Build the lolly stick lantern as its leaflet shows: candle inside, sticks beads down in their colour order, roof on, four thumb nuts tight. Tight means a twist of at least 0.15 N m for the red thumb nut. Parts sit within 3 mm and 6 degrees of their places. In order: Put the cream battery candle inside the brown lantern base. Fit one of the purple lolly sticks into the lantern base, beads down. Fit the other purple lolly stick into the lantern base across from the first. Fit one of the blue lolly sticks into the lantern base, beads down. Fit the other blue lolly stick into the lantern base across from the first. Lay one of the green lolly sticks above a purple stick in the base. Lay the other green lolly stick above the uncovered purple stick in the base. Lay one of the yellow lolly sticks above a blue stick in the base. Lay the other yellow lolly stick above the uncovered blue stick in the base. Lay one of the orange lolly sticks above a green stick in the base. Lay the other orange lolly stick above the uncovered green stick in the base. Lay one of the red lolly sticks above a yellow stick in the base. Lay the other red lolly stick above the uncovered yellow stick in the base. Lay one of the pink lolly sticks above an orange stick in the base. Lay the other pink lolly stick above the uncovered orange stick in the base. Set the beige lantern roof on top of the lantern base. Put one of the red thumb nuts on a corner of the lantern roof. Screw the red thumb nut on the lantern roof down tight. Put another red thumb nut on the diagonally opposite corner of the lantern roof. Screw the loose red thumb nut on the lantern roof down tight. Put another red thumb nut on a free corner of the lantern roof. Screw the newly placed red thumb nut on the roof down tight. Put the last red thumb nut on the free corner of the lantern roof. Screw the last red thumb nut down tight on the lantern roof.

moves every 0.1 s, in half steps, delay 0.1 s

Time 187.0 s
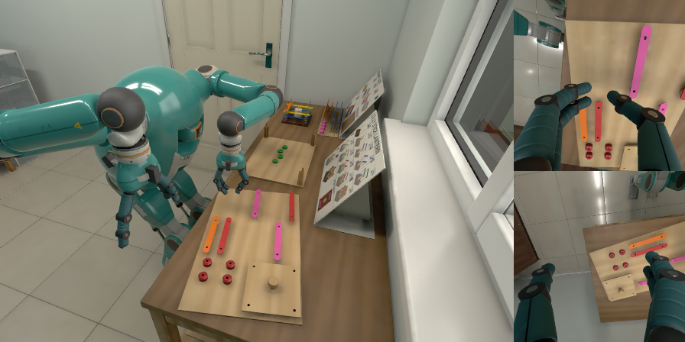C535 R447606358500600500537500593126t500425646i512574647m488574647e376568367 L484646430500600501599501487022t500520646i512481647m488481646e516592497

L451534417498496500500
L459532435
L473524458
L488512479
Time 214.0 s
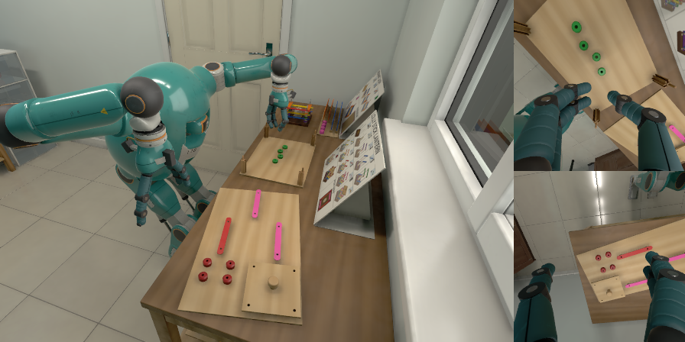C535 R451606372500600500538500593126t500425646i512574647m488574647e380568381 L523624503500600500559500419023t500520645i512480647m488481646e534582578

L454500400500474500500
L454500400498472500500
L454502400498472500500
L454506402498474500500
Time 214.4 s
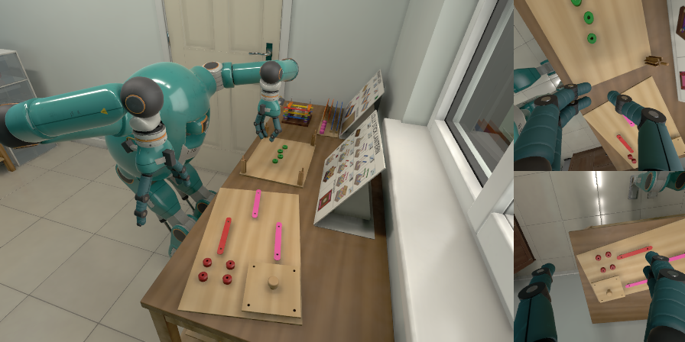C535 R451606372500600500538500593126t500425646i512574647m488574647e380568381 L513624481500600500574500433023t500520645i512480647m488481646e536581553

L454512402498474500500
L456518402498474500500
L457526404500474500500
L457532404500474500500
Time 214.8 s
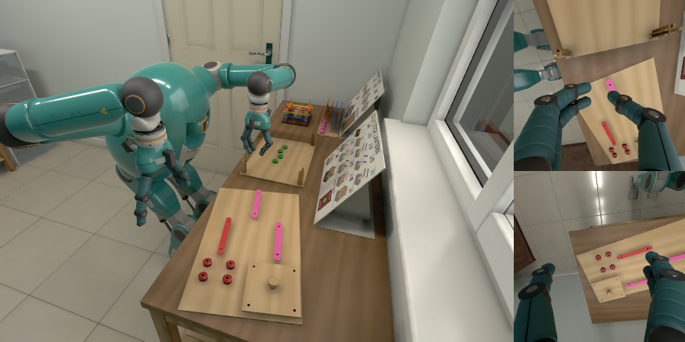C535 R451606372500600500538500593126t500425646i512574647m488574647e380568381 L503628459500600501586500449023t500520645i512480647m488481646e530581530

L457538406498474500500
L457538406498476500500
L459540407498476500500
L459540407498476500500
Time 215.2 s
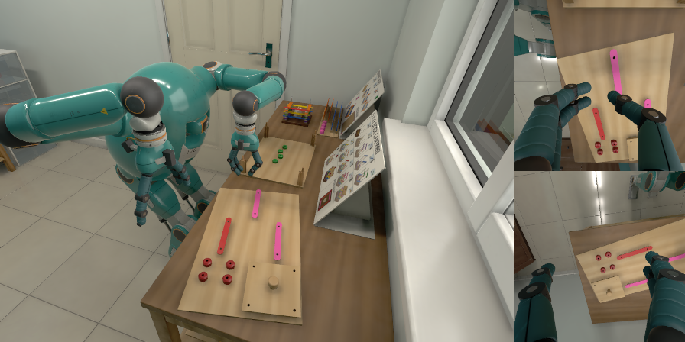C535 R451606372500600500538500593126t500425646i512574647m488574647e380568381 L493636438500600501594501466023t500520645i512480647m488481646e519583510

L459540407498476500500
L460538411498476500500
L468532431498480500500
L479520451496488499500
